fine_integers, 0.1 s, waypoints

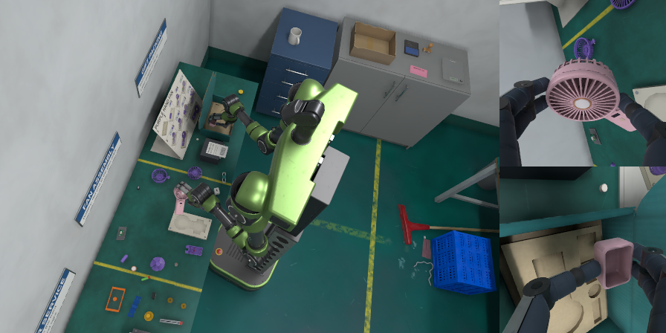R 501 -380 873, 47 21 -86, 84 19 51, 30, tips 0 11 133, 12 58 147, -12 58 147. L 408 133 1023, 72 -19 -67, -65 18 -74, 74, tips 0 47 145, 12 -44 147, -12 -45 147. Base. Camera 32 657 2666, 9 -44 -89, -88 -46 14
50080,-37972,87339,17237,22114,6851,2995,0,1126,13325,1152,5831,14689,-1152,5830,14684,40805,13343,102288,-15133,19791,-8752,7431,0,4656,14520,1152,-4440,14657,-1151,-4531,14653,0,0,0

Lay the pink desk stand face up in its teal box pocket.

51348,-37800,82757,17749,22712,5873,1521,0,1615,12960,1151,5054,14786,-1152,5036,14777,40716,13340,102343,-15078,19774,-8718,5966,0,3098,14357,1151,-3185,14554,-1152,-3259,14555,-5,-13,-1
